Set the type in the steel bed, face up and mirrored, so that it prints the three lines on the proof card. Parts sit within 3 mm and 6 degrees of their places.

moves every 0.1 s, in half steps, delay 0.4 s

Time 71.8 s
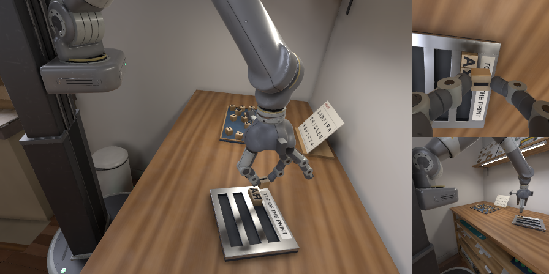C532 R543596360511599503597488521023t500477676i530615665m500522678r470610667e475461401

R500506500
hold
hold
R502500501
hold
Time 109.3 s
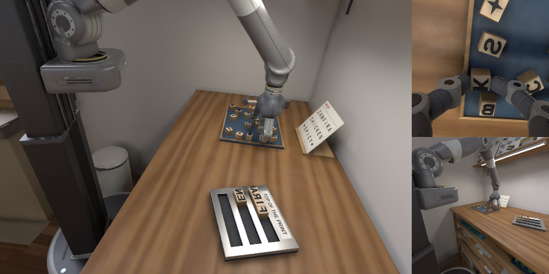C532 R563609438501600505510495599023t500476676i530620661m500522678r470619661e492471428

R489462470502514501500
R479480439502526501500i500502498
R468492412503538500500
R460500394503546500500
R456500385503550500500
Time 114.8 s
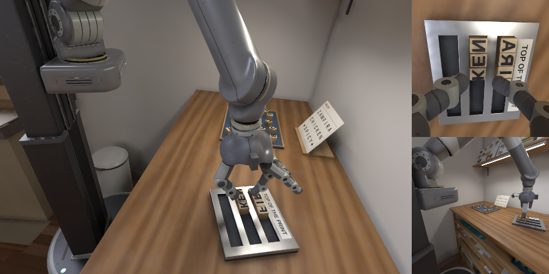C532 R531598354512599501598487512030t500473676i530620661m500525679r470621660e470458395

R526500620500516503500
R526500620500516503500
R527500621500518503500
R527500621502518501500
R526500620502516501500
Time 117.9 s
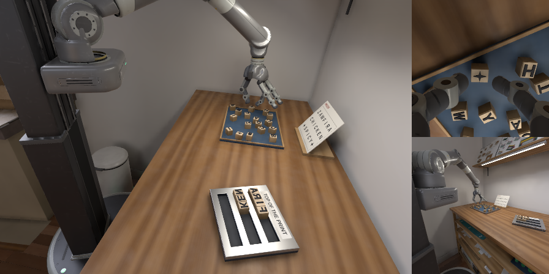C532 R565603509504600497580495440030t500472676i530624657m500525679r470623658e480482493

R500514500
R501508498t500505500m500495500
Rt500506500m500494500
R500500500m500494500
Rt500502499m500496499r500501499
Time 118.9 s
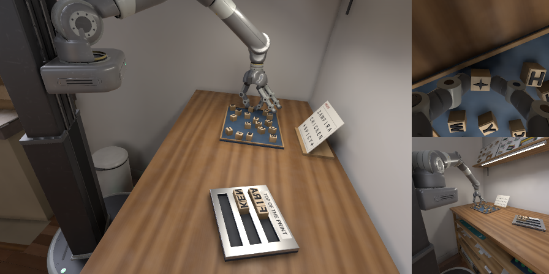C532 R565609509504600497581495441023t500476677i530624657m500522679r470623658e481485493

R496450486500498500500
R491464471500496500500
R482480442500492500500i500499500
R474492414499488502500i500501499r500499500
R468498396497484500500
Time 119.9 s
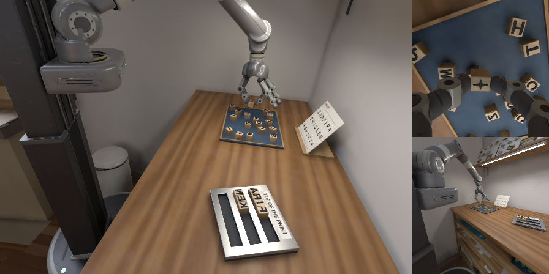C532 R559596490505600497586494449022t500476676i530615665m500522679r470616664e477467484

R464500386497484500500
R464500386499484502500
R465500388500484500500
R465500385498484499500
R464498386498484499500
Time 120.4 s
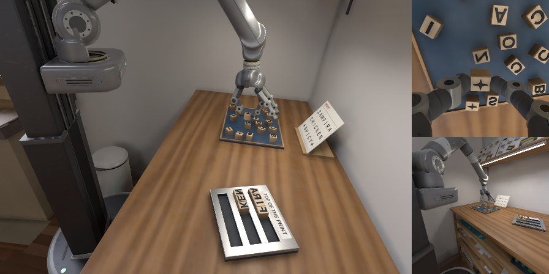C532 R549596458508600498593492464022t500476676i530611668m500522679r470610668e476455467

R465498388500484500500
R465500385500484500500
R464500386500482500500
R465500388500482497500
R464500386500484497500
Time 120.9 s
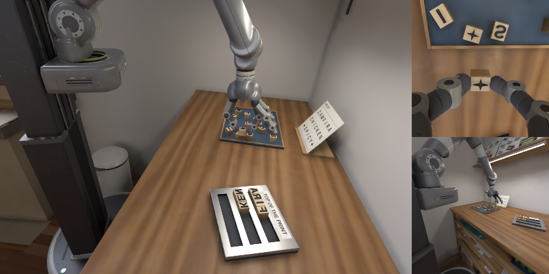C532 R539596427509600498598491480022t500476676i530611668m500522679r470610667e475448445

R464500386500484500500
R465500388500484500500
R464502389500484497500
R467502392500484497500
R472506413500488500500
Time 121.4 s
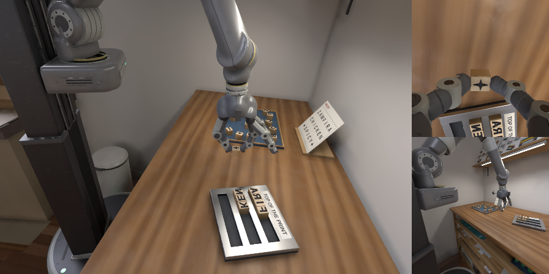C532 R529596395511599500599489497022t500476676i530611668m500522679r470610667e470447421

R481512439500492500500
R491518468
R495518488498498499500
R500514497
R500508500
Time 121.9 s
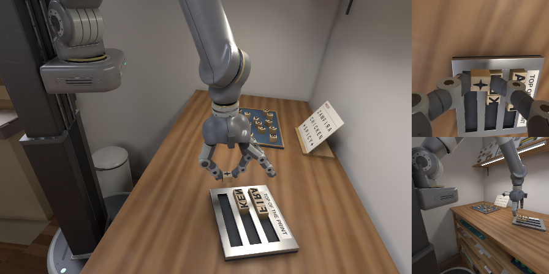C532 R520596365512599502599488512022t500476676i530611668m500522679r470610667e464449401

hold
hold
hold
R500510500
R500520500500498500500
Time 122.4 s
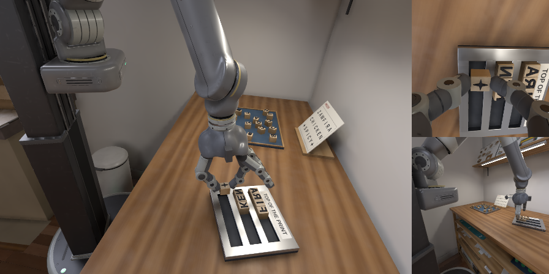C532 R518601361512599502598488515022t500476676i530611668m500522679r470610667e464452396

R500522500
R500518500
R500512500
R499508502
R499506502
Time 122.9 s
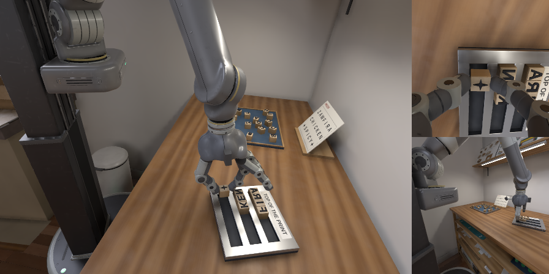C532 R518604361512599502598488515022t500476676i530611668m500522679r470610667e465454395

R497506503
R499506502
R499504502
R499502502
hold
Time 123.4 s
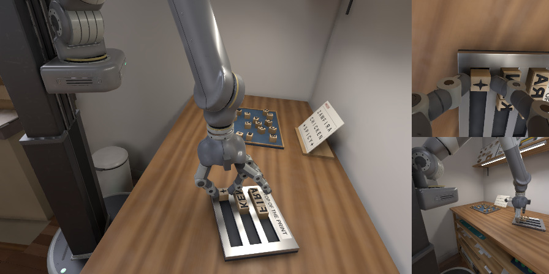C532 R518606361512599502598488515022t500476676i530611668m500522679r470610667e466456394

hold
Rt500502500m500496499
Rt500499500m500499500
Rt500498500m500502500
Rt500497500m500503500
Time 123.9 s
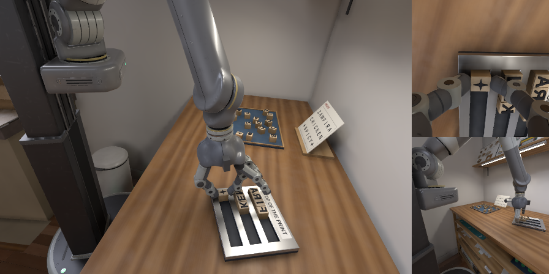C532 R518607361512599502598488515022t500477676i530611668m500522679r470610667e466456394

hold
hold
Rt500498500
Rt500499500m500501500
R500496500m500502500
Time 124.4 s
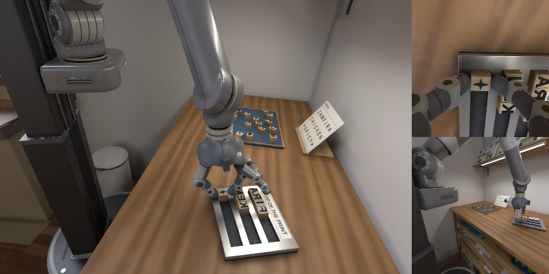C532 R518607361512599502598488515026t500475676i530611668m500524679r470610667e466456394

R500490500
R500478500i500504497r500504497
R500462500i500509494m500499500r500509494
R502456507t500499500i500511492m500500499r500510493
R506464521i500509493r500508494
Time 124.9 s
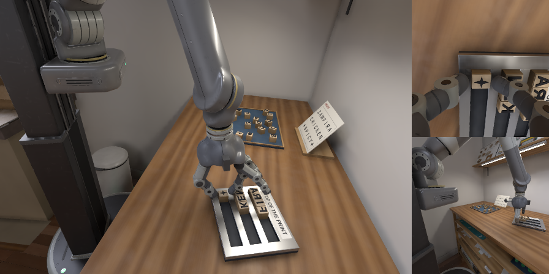C532 R518607361512599502598488515030t500473676i530611668m500525679r470610667e466456394

R513478546502502501500i500505495r500506495
R524490576500506503500i500503497r500505496
R531496601500506503500i500502498e528488572
R535500615499506502500
R535500618499506502500i500501499
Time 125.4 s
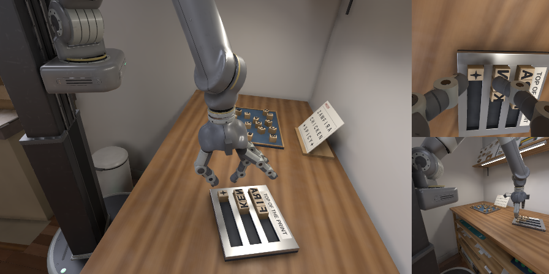C532 R519597365512599502598488515030t500472676i530622660m500526678r470620660e463450398

R535500618500506503500
R534500619500506503500
R536500621500506503500
R537500619502506501500
R535500618500506500500
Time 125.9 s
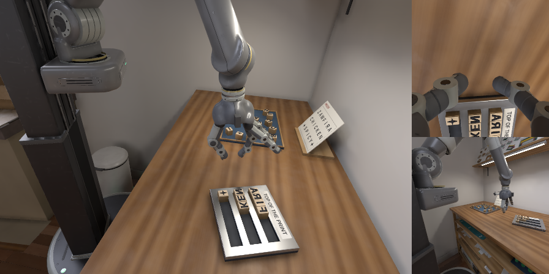C532 R528597394511599501599489509031t500472676i530624657m500526678r470625657e469447417

R535500618499506502500
R537500619500506503500
R536500621502506501500
R535500618502506501500
R535500618502506501500
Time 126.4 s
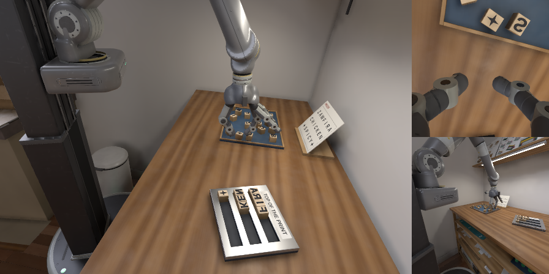C532 R537597428509600500600491502031t500472676i530624657m500526678r470625657e474448439

R535500618499506502500
R535500618499506502500
R534500617502506501500
R530506600502506501500
R524514576500504500500
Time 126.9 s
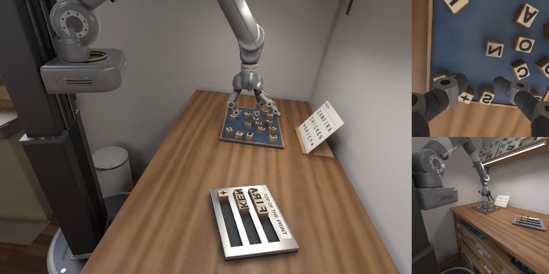C532 R548597461506600500600494496031t500472676i530624657m500526678r470625657e477454460

R515520550501502498500
R506522524
R502520504
R501514498
hold
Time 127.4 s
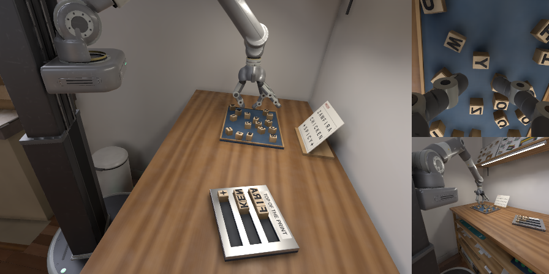C532 R556599488505600499599495491031t500472676i530624657m500526678r470625657e479464477

R500500500
hold
hold
R500510500
R500522500
R500526500500502500500
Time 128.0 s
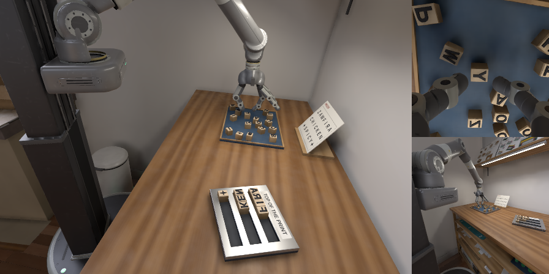C532 R556603490505600500599495491031t500472676i530624657m500526678r470625657e480467478

R500522500
R500514500
R498508499t500505500m500496500
R498504499t500506500
Rm500496500
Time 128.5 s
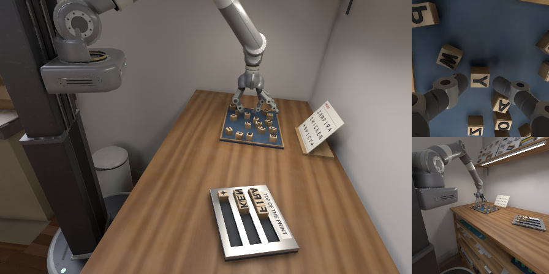C532 R556607490505600500599495490031t500472676i530624657m500526678r470625657e482469479

R500500500t500505500m500495500
Rt500502499i500499501m500497499r500499501
Rt500503498i500496504m500495498r500495504
Ri500494505r500493506
R500492500t500504499i500493506m500495499r500493506
R500480500i500492506r500492506
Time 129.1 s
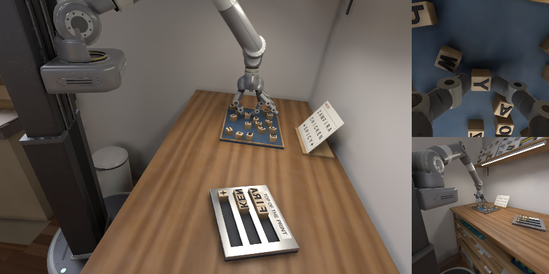C532 R556609490505600500599495490023t500477677i530624657m500523678r470625657e482471479

R500460500i500493505r500495504
R500448497i500494504
R496450486i500496503r500497502
R492462469500498500500
R484478442500496500500e490470475
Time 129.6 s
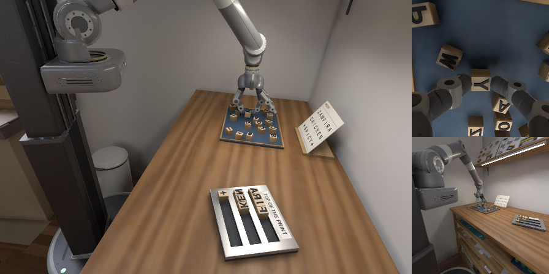C532 R556606490505600500599495490023t500477676i530616664m500523678r470615665e482470479

R477492417500494500500r500498501
R471500399500494500500
R471500387498496499500
R469500386498496499500
R468500387500494500500
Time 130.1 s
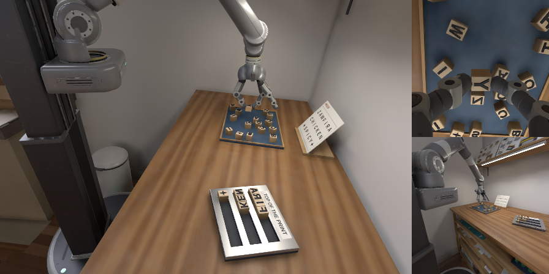C532 R553596480506600500600494492023t500477676i530611668m500523678r470611667e477460474

R469500386500494500500
R469500386500494500500
R468500387498494499500
R469500389498494499500
R471500387501494498500
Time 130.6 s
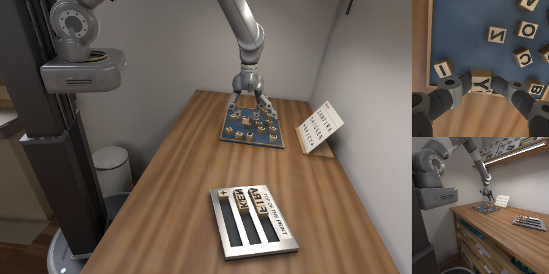C532 R545596449507600500600493498023t500477676i530611668m500523678r470610668e476452457

R469500386501496498500
R469498386498496499500
R468498387498494499500
R469500389500494497500
R469500386501494498500
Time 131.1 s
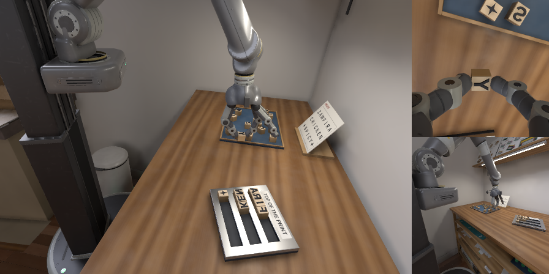C532 R536596417509600501600491504023t500477676i530611668m500523678r470610668e474448437

R468500387500494500500
R468500387498496499500
R471500390500496497500
R470502394500494497500
R476508415
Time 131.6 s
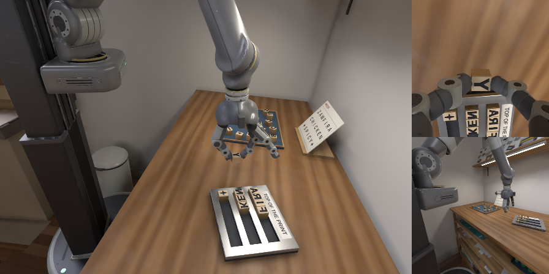C532 R528596385510599501599489509023t500477676i530611668m500523678r470610668e470448416

R484514439500498500500
R492518467500498500500
R496518486
R497514497
R499508502
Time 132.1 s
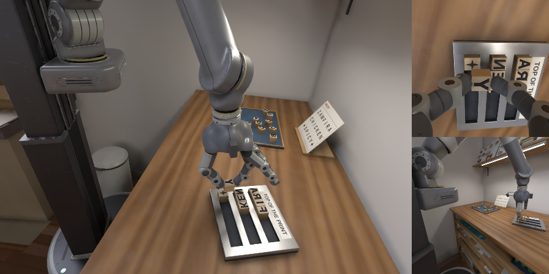C532 R520597358512599502598488514023t500477676i530611668m500523678r470610668e464451398

hold
hold
hold
R500510500
R499520502500498500500
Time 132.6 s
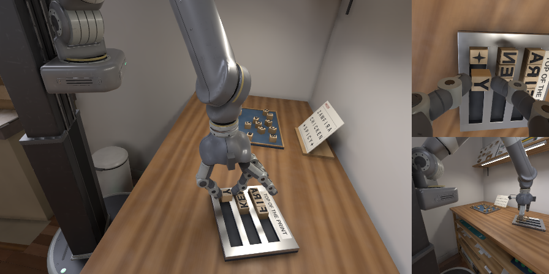C532 R519601355512599502598488514023t500477676i530611668m500523678r470610668e464454394

R499520502
R499518502t500503499m500494498
R499514502
R500508500
R499506502
R497506503
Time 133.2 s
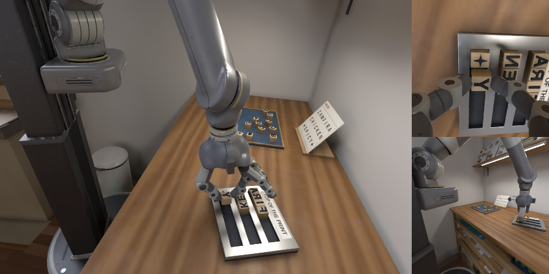C532 R519604355512599502598488515023t500477676i530611668m500523678r470610668e465456392

R497506503
R499504502
hold
hold
Rt500502500m500495499
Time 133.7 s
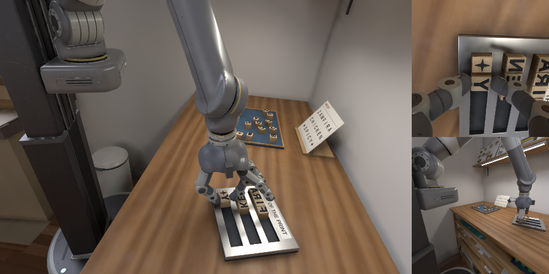C532 R519607356512599502598488515022t500477676i530611668m500523678r470610668e466458391

Rt500501500m500498500
Rt500499500m500501500
Rt500498500m500502500
Rt500497500m500502500
hold
